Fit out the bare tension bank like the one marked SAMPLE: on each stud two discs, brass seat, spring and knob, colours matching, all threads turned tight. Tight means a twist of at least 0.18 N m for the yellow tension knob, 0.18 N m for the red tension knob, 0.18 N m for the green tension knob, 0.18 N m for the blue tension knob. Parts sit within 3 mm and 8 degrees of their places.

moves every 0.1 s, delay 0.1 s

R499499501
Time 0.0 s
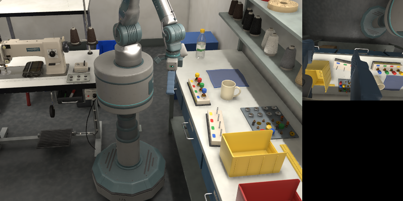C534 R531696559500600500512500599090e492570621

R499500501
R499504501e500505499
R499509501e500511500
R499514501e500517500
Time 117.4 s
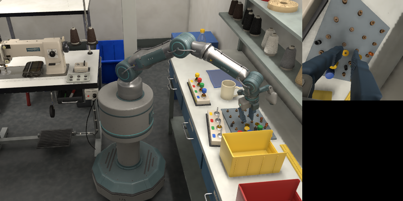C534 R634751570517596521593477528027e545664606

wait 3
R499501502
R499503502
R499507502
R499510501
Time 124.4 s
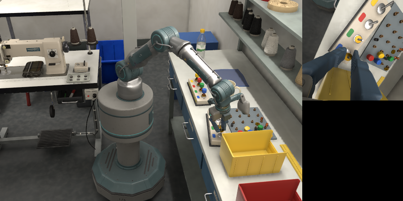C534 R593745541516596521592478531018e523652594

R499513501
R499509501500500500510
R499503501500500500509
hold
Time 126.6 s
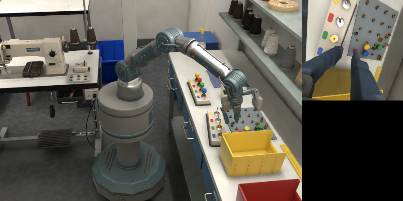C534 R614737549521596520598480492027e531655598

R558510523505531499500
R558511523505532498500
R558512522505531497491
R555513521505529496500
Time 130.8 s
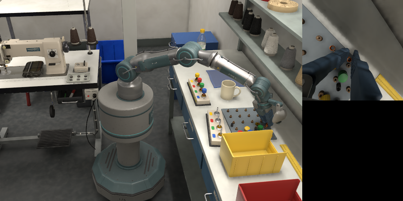C534 R660757566540591508556483419011e553676606

R494483499
R488479497500499499500
R477477492
R466479487500498500500
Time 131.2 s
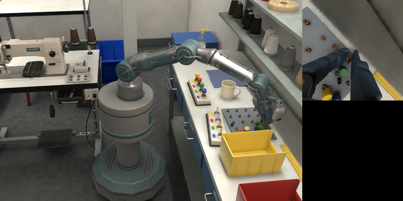C534 R657751565540591508556482419011e549669606

R455481483500498500500
R447483480500497500500
R442485478500497500500
R442486477500497501500
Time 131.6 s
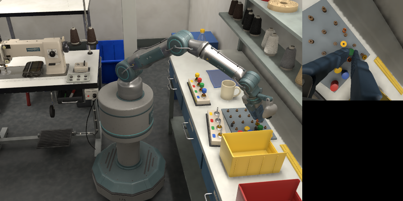C534 R638744557541591509559482421011e535655604

R442488477500497501500
R443489477
R444490478500498501500
R448491480500497501500
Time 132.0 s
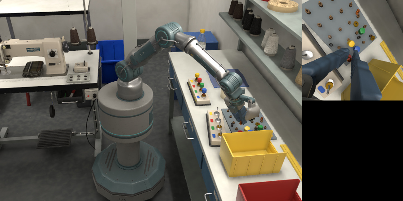C534 R614739547540591510561482423011e522646601

R457494484
R467496487500498501500
R478499492
R485500495
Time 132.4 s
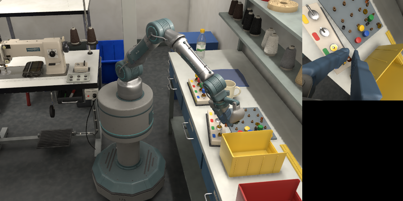C534 R598737540539591512564482425011e515643600

R492501499
R495501499
hold
R498500500
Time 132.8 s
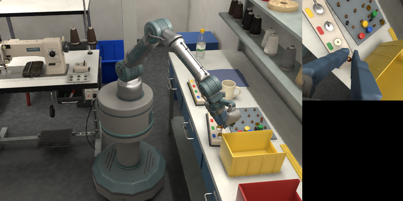C534 R595739538539591512564482425011e514643599

R499499501
hold
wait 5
R500500502
R501501502
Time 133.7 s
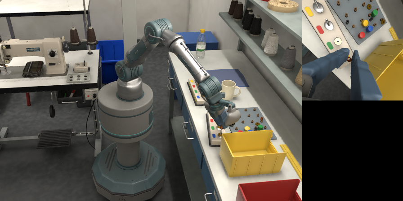C534 R595739538539591512564482425011e514643599

R500503502
R500504501
R499503501
hold
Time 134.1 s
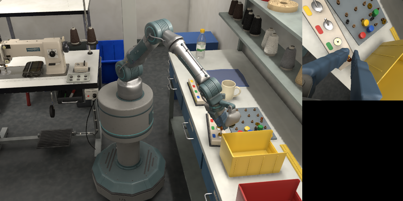C534 R595741539539591512564482425011e515644599

hold
hold
R499501501
R499504501
R499509501
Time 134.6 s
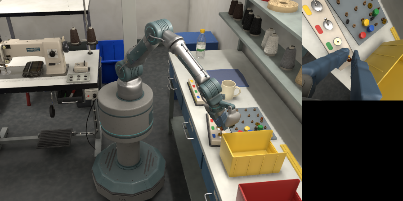C534 R595742539539591512564482425011e515644598

R499512501
R499511501
R499507501500500500507
hold
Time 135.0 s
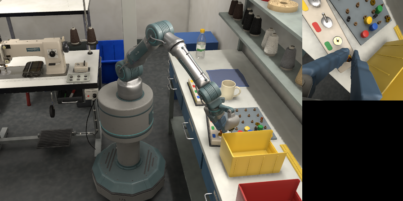C534 R595746539539591512564483425011e516645597

hold
hold
R500498501
R500498500
R501498499
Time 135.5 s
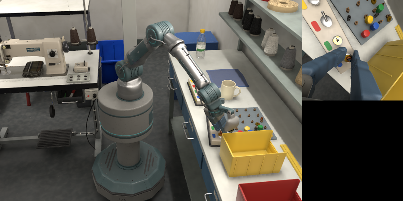C534 R595747539539591512564483425018e516646597

hold
hold
hold
R499494501
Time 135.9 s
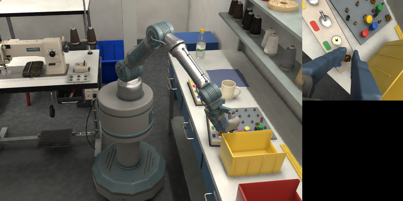C534 R595747538539591512564483425018e516646597

R499488501
R500483502
R503483504500499500500
R511486508501498499500
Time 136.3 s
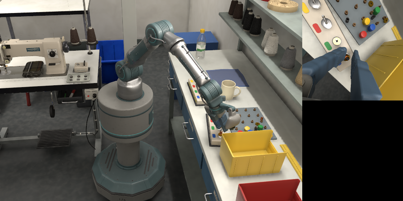C534 R596741539539591512565483426018e516644598

R519491514501497499500
R529497521502495498500
R538499527502494498500
R545503531503493498500
